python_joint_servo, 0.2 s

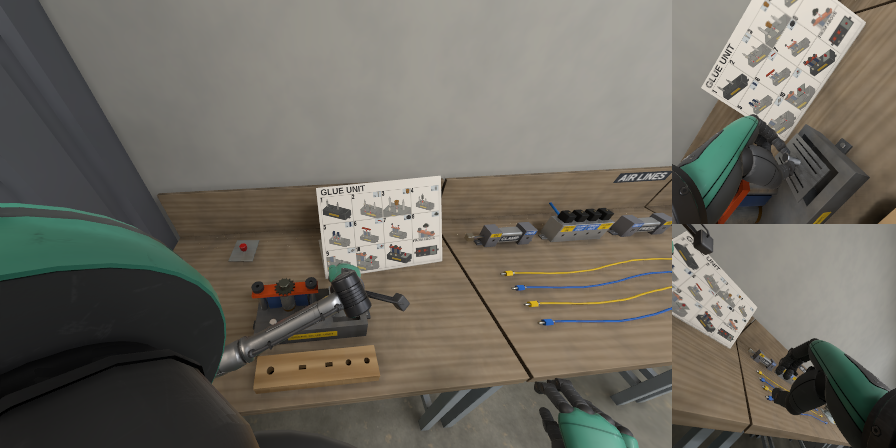R joints 20 74 -79 131 -66 -54 109, 365 -168 184, 70 11 -71, 65 31 69, 19, tips 15 30 124, 24 64 125, 6 64 125, -10 40 66, -22 39 59. L joints -5 25 -23 119 -20 -86 52, 397 244 111, 0 21 -98, -89 -45 -9, 2, tips 15 -34 124, 16 -57 125, 7 -45 63, -10 -43 56, -22 -42 51. Torso joints 418. Base. Head 34 40. Camera 73 48 667, 63 44 -64, 56 -83 0
right.servo_j([0.344, 1.290, -1.384, 2.289, -1.144, -0.946, 1.896])
right.gripper.move(0.019)
right.move_thumb(0.015, 0.030, 0.124)
right.move_index(0.024, 0.064, 0.125)
right.move_middle(0.006, 0.064, 0.125)
right.move_ring(-0.010, 0.040, 0.066)
right.move_little(-0.022, 0.039, 0.059)
left.servo_j([-0.089, 0.429, -0.402, 2.070, -0.351, -1.503, 0.904])
left.gripper.move(0.002)
left.move_thumb(0.015, -0.034, 0.124)
left.move_index(0.016, -0.057, 0.125)
left.move_middle(0.007, -0.045, 0.063)
left.move_ring(-0.010, -0.043, 0.056)
left.move_little(-0.022, -0.042, 0.051)
torso.move(0.418)
base.move(0.000, 0.000, 0.000)
head.move(0.600, 0.691)

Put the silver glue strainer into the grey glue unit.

right.gripper.move(0.020)
right.move_little(-0.021, 0.039, 0.059)
left.servo_j([-0.081, 0.423, -0.420, 2.055, -0.374, -1.510, 0.905])
left.gripper.move(0.000)
left.move_thumb(0.017, -0.047, 0.119)
left.move_index(0.018, -0.045, 0.120)
left.move_little(-0.021, -0.041, 0.051)
head.move(0.599, 0.691)
